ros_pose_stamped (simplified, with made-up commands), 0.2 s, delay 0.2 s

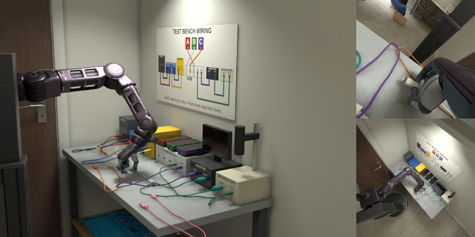R -50 -488 25, -8 -3 -100, -22 97 -1, 1, tips 14 30 89, 15 49 91, 5 37 53, -8 35 48, -18 34 43. Base. Camera -1525 -299 523, 95 -25 -19, -25 -97 0
pose: {position: {x: -0.0501, y: -0.4884, z: 0.0251}, orientation: {x: 0.112, y: -0.993, z: 0.009, w: 0.043}}
gripper: {position: 0.0006}
thumb: {thumb_x: 0.0141, thumb_y: 0.0300, thumb_z: 0.0891}
index: {index_x: 0.0153, index_y: 0.0490, index_z: 0.0908}
middle: {middle_x: 0.0052, middle_y: 0.0373, middle_z: 0.0528}
ring: {ring_x: -0.0084, ring_y: 0.0347, ring_z: 0.0479}
little: {little_x: -0.0183, little_y: 0.0343, little_z: 0.0431}
base: {forward: 0.0000, left: 0.0000, turn_left: 0.000}

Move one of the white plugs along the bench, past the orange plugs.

pose: {position: {x: 0.0152, y: -0.4766, z: 0.0923}, orientation: {x: 0.104, y: -0.994, z: 0.008, w: 0.037}}
gripper: {position: 0.0000}
thumb: {thumb_x: 0.0167, thumb_y: 0.0463, thumb_z: 0.0795}
index: {index_x: 0.0190, index_y: 0.0327, index_z: 0.0807}
middle: {middle_x: 0.0052, middle_y: 0.0373, middle_z: 0.0526}
ring: {ring_x: -0.0085, ring_y: 0.0345, ring_z: 0.0481}
little: {little_x: -0.0182, little_y: 0.0350, little_z: 0.0424}
base: {forward: 0.0000, left: 0.0000, turn_left: -0.001}
